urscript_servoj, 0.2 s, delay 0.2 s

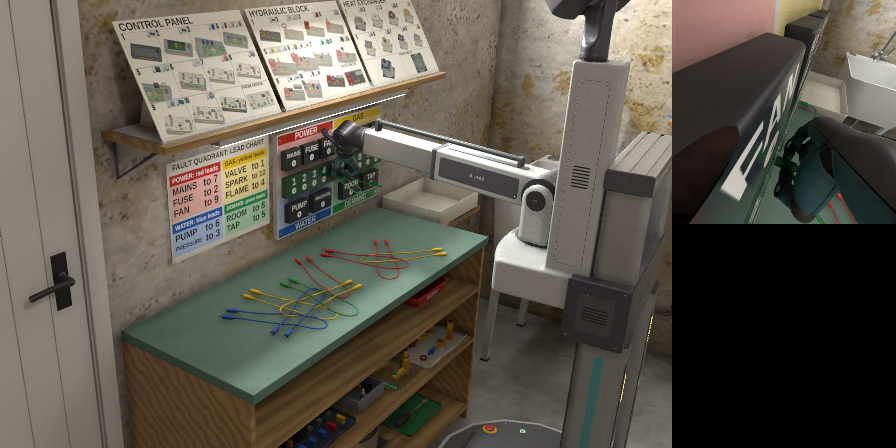R joints 9 92 244 -26 -72 101, 850 -197 221, 43 14 -89, -11 -97 -21, 0, tips 14 38 103, 20 58 103, 7 32 70, -8 29 64, -17 31 57. Torso joints 688. Base. Camera -435 1900 1027, 48 -79 -37, -85 -53 2
servoj([0.1592, 1.6088, 0.244, -0.4614, -1.2487, 1.7710])
rq_move(255)
set_thumb([0.014, 0.038, 0.103])
set_index([0.020, 0.058, 0.103])
set_middle([0.007, 0.032, 0.070])
set_ring([-0.008, 0.029, 0.064])
set_little([-0.017, 0.031, 0.057])
set_torso([0.688])
set_base([0.000, 0.000, 0.0000])

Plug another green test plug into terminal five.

servoj([0.1569, 1.6083, 0.242, -0.4601, -1.2492, 1.7669])
rq_move(237)
set_thumb([0.017, 0.028, 0.104])
set_index([0.018, 0.066, 0.105])
set_middle([0.006, 0.036, 0.084])
set_ring([-0.008, 0.031, 0.077])
set_little([-0.018, 0.032, 0.066])
set_base([0.000, 0.000, 0.0001])
